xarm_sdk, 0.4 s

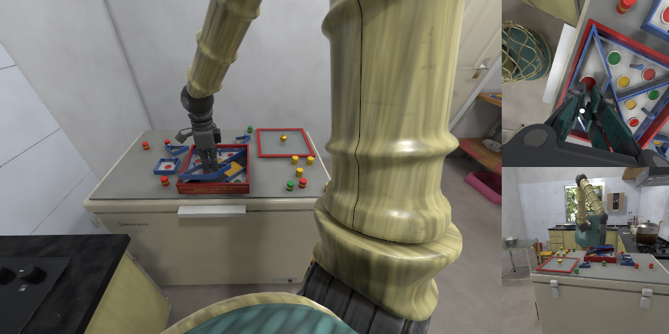R 589 -302 967, 0 -1 -100, 81 -59 0, 11. Base. Head -43 40. Camera 113 -58 1386, 57 -52 -64, -68 -74 0
arm.set_servo_cartesian([588.7, -301.9, 966.9, 179.9, 0.7, 54.0])
arm.set_gripper_position(83)
base.move(0.0, 0.0, 0.0)
head.move(-42.5, 39.9)

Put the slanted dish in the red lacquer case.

arm.set_servo_cartesian([589.1, -301.4, 960.9, 179.9, 0.5, 53.8])
arm.set_gripper_position(0)
base.move(0.2, 0.0, 0.0)
